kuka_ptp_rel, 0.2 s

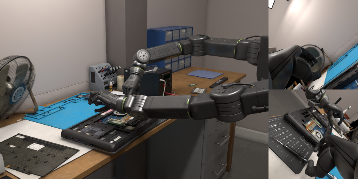R joints 91 65 -100 79 120 -54 -50, 563 -351 44, 0 0 -100, 60 80 0, 14, tips 14 21 90, 14 58 91, 5 36 62, -8 33 55, -18 33 50. L joints 73 -13 -90 30 -60 -18 137, 734 -187 87, 69 -42 -59, -48 35 -80, 23, tips 13 -22 105, 20 -57 106, 5 -57 105, -8 -34 55, -18 -33 50. Torso joints 565. Camera 730 846 450, -14 -95 -28, -99 14 0

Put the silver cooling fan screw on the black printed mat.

R: PTP_REL {A1 3.83, A2 -3.27, A3 -0.66, A4 -1.53, A5 -1.45, A6 -2.62, A7 4.47}
R: GRIP(6.4)
R: SET_thumb({thumb_x 1.0, thumb_y 5.2, thumb_z -0.1})
R: SET_index({index_x 1.7, index_y -5.0, index_z -0.1})
L: PTP_REL {A1 -0.02, A2 0.04, A3 0.00, A4 -0.01, A5 -0.18, A6 0.00, A7 0.21}
L: GRIP(23.2)
